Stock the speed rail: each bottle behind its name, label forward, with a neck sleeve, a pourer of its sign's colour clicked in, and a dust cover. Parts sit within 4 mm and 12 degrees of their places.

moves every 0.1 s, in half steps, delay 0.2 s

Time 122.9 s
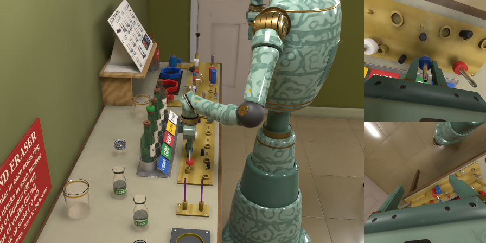C530 R596677793500600500459500409110e646571792 L512741620500600500493500400029e560670569

L498444499
L491424495
L481414489
L468412482
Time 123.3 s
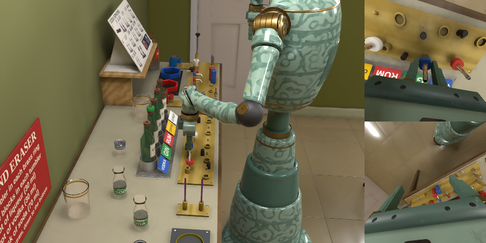C530 R596677793500600500459500409110e646571792 L512737620500600500493500400029e559668567

L458416476e461452479
L451420471e463454484
L447424469
L444428468
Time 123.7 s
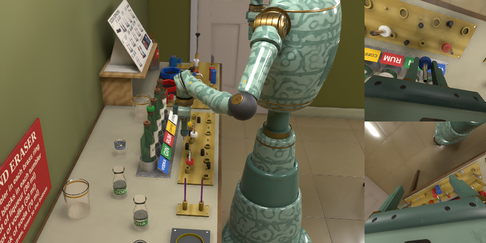C530 R596677793500600500459500409110e646571792 L505716616500600500493500400029e551658561

L444430468
L441432469
L437432470e466470504
L431440472e465484514
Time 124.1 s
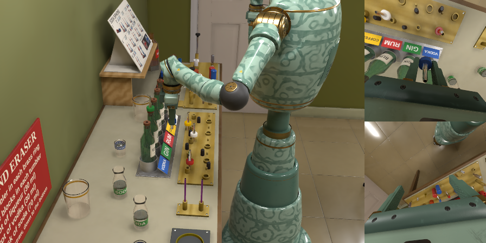C530 R596677793500600500459500409110e646571793 L493700610500600500493500400029e543647558

L428448475e462490522
L437468485e463502529
L449488494
L473498498
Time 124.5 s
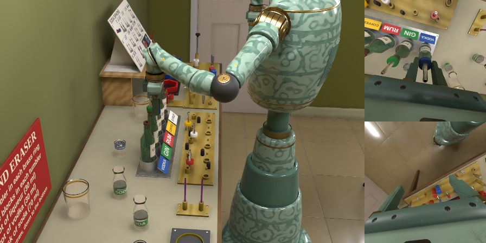C530 R596677793500600500459500409110e646571792 L480688604501600500493500400029e535642560

hold
L500500500
hold
L500502500
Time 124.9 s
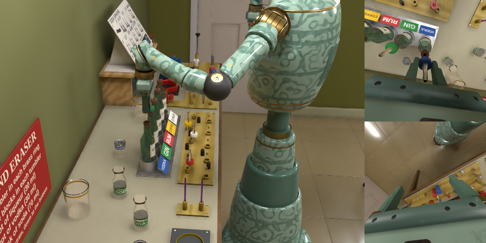C530 R596677793500600500459500409110e646571792 L471685603500600500493500400029e531643565

L500514500
L500528500
L500534500
L502534501
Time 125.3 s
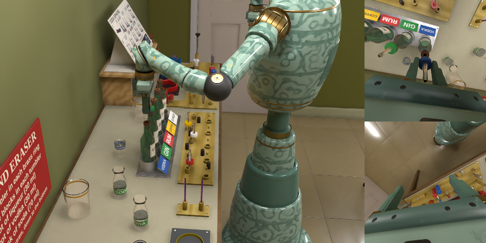C530 R596677793500600500459500409110e646571792 L471686603500600500493500400029e531644565

L502536501
L500536500
L500532500
L502526501e507522509
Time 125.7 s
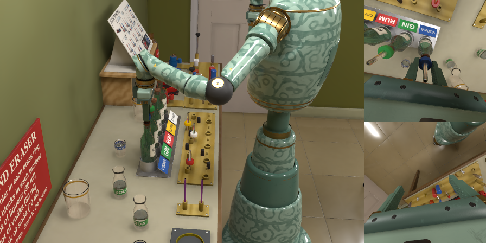C530 R596677793500600500459500409110e646571792 L471693603500600500493500400029e533648566

L503532499
L501542498
L503544499
hold
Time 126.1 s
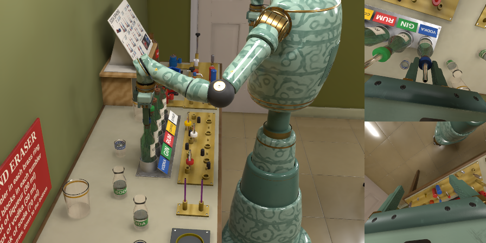C530 R597678793500600500459500409110e646571792 L471697603499600500493500400029e534651568

hold
L502524501
L502506501500500496518
L501502498
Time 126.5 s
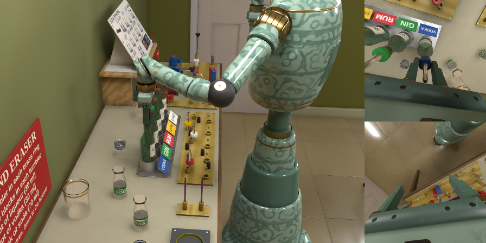C530 R597678793500600500459500409110e646571792 L471697603498600500493500400029e534651568

hold
hold
hold
hold
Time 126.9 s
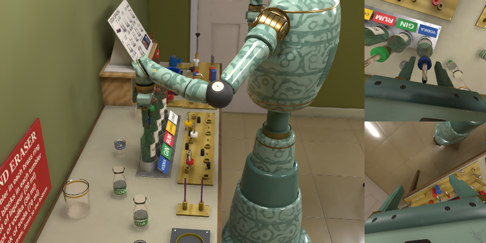C530 R595677793500600501459501409110e646571792 L471698603500600500493500400047e533651567

hold
hold
L526494499
L553492496
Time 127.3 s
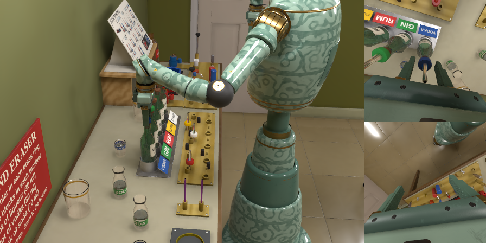C530 R596677793500600500459500409110e646571792 L471698603500600500493500400047e533650567

L573502493e547480454
L584514493e558484454
L584532493e562494459
L577546493e562510472
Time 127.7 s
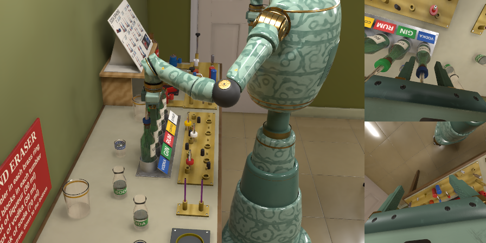C530 R596677793500600500459500409110e646570792 L481697602500600499493499400047e540647560

L573558493501502498500e566526484
L569564492
L565568492
L559568492
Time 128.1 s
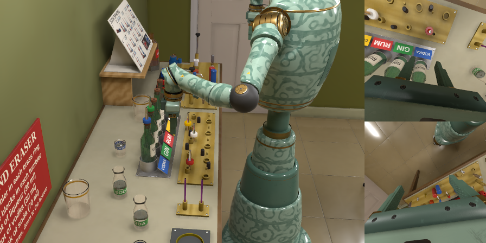C530 R596677793500600500459500409110e646570792 L498707601500600500492500400047e553649554

L544558495
L527542497e536528512
L513524499e520518510
hold
